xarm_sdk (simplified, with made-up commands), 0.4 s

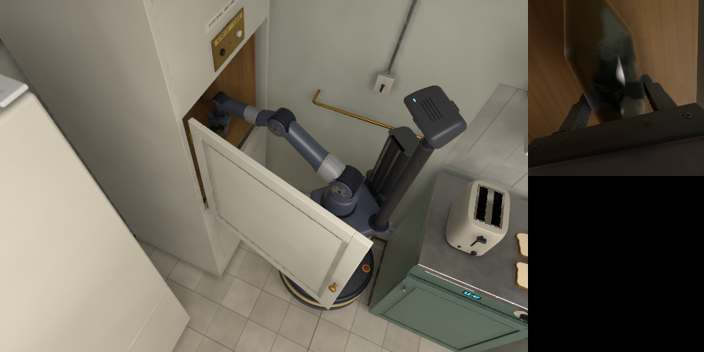R 462 -591 59, 9 -21 -97, -71 67 -21, 73. Camera 671 628 1389, -20 -53 -82, -94 34 1
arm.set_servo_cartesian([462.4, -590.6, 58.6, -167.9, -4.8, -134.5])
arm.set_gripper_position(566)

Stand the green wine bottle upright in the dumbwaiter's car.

arm.set_servo_cartesian([476.8, -587.9, 97.3, -167.4, -21.3, -133.8])
arm.set_gripper_position(491)
